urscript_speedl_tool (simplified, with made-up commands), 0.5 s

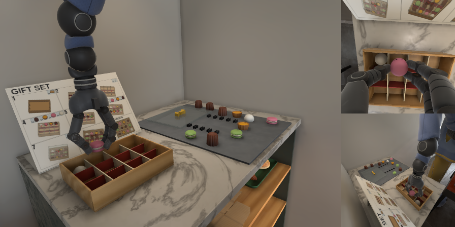R -247 277 595, 0 100 0, 70 1 72, 33, tips 0 -28 176, 15 29 178, -15 24 177. Base. Camera 1225, -2 30 95, 100 6 0

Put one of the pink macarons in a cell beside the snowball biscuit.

speedl(in_tool([-0.003, -0.002, 0.050, -0.01, 0.02, 0.00]), a=5)
rq_move(226)
set_thumb([0.000, 0.000, 0.000])
set_index([0.000, 0.000, 0.000])
set_middle([0.000, 0.000, 0.000])
set_base([0.000, 0.000, 0.000])
